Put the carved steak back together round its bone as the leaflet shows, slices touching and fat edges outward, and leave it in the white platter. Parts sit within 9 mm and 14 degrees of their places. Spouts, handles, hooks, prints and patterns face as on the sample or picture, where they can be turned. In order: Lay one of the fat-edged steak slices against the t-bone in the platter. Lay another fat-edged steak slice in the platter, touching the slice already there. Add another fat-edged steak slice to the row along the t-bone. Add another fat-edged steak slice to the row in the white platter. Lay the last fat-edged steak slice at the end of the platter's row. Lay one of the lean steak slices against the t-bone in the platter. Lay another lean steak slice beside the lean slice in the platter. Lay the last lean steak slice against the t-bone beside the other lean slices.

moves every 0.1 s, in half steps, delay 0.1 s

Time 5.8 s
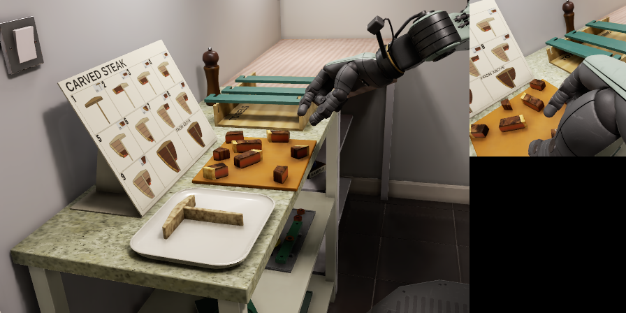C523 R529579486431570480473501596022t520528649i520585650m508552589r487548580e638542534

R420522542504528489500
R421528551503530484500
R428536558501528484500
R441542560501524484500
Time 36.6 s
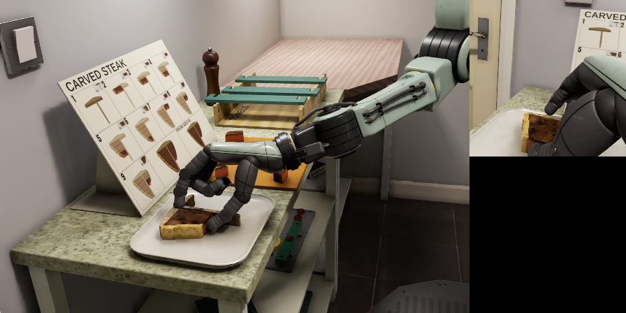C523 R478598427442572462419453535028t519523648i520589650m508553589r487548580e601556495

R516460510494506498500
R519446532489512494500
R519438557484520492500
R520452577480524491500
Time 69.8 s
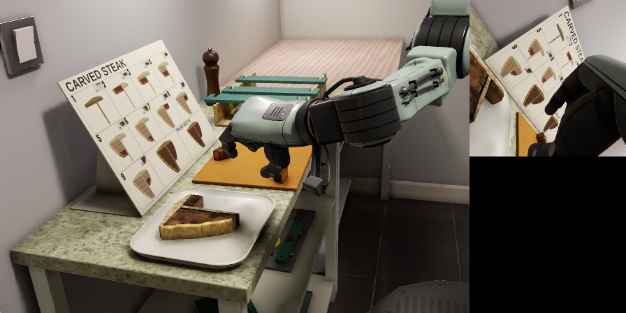C523 R501583442485577562416457533028t519523648i519589650m508552589r487548580e588547469

R530514561500504464500
R529518563500502464500
R529528565498502468500
R526534560495502471500
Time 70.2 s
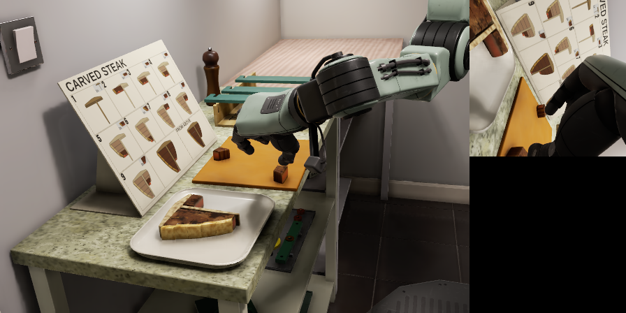C523 R508587456508577563408481535028t519523648i519589650m508552589r487548580e589550477

R517536542495500477500
R509532522497500484500
R504518508
R500504500501500498500
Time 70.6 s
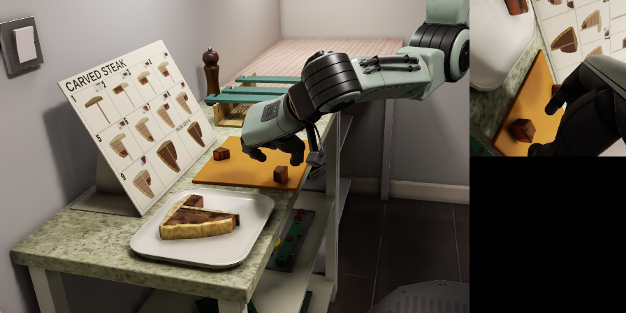C523 R513594466522577560407499536028t519523648i519589650m508552589r487548580e591553483

R500500500
hold
Rt500501500i500498500
R501508503t500505500i500494500
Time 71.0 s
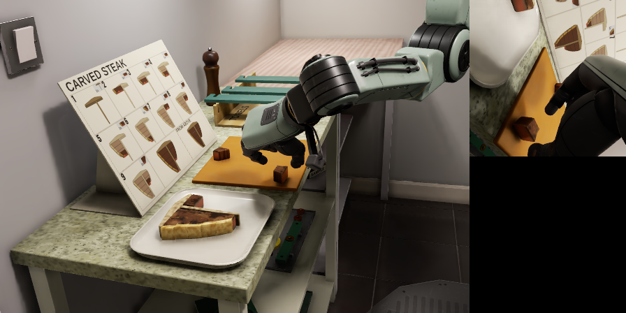C523 R513595466523576561407499536028t519523648i519589650m508552589r487548580e591552483

R502518505t500508500i501491500
R504522508498500499500t500510500i501489500
R502522507t500510500i501489500
R501516504t500509500i500494500
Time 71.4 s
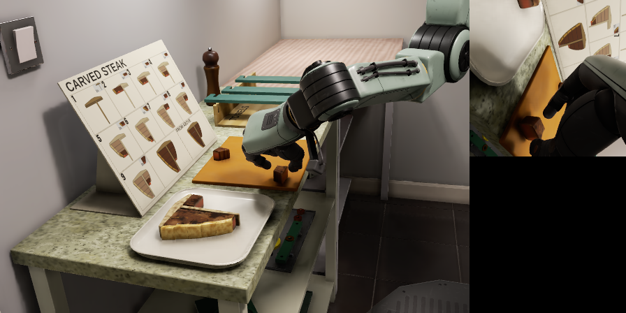C523 R514598467523577560407500536017t519531648i520581650m508552589r487548579e592553484

R499510502t500502500i500496500
R500504500
Rt501501500i501495499m500500499
Rt501506499i501492498m500500496r500500497
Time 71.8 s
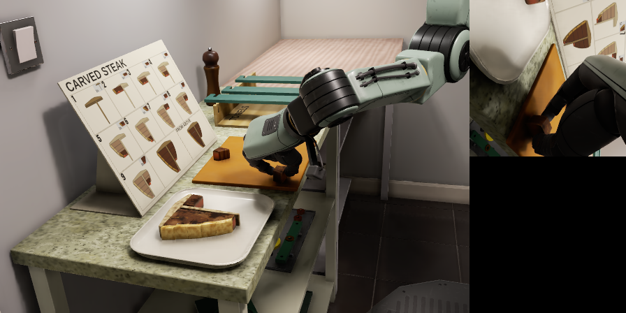C523 R514600467523577560407500536008t519537648i521574651m508553589r487548580e592553484

Rt501506498r500500496
R500498500t501508498i501492498m500500496
R500484500500496500500m500500496r500500497
R501470498501490498500m500500496r500500497
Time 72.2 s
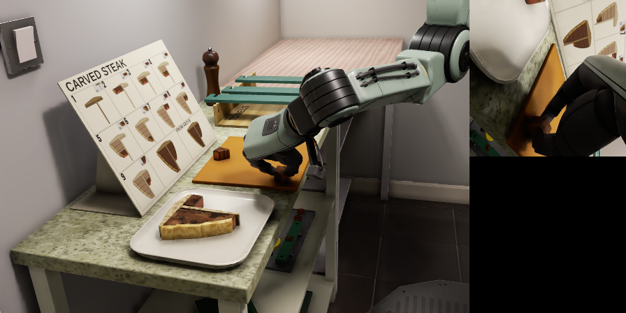C523 R514600467523577560407500536006t519537648i521572650m508553585r487548576e592553484

R501468498501480498500m500500496r500500497
R499472496501470496500m500500496r500501497
R499478496502466494500r500501497
R498478493502464494500m500500497r500501497
